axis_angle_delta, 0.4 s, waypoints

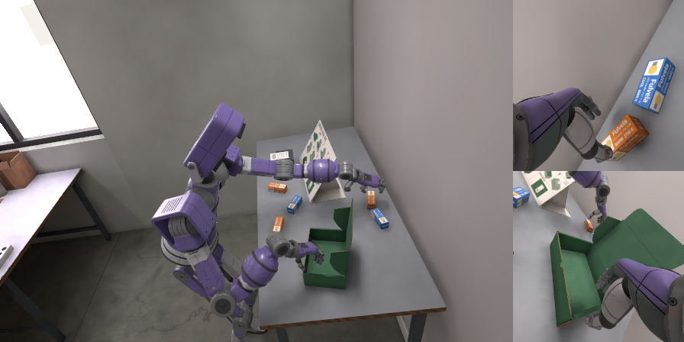R 453 -78 130, 13 -5 -99, 70 72 5, 48, tips 15 15 124, 21 78 125, 4 78 125, -12 80 122. L 700 428 88, 9 39 -91, -99 0 -10, 61, tips 15 -9 124, 21 -85 125, 4 -85 125, -13 -85 121. Base. Camera 644 -919 1226, -30 76 -58, 95 24 -17

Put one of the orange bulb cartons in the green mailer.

right position: 0.0 0.0 0.0; gripper: 4.9; thumb: 0.0 0.0 0.0; index: 0.0 0.0 0.0; middle: 0.0 0.0 0.0
left position: 0.0 0.7 -5.9; rotation: 0.36 -0.12 -0.93 1.3; gripper: 6.2; thumb: 0.0 0.0 0.0; index: 0.0 0.0 0.0; middle: 0.0 0.0 0.0; ring: 0.0 0.0 0.0
base: 0.0 0.0 0.0
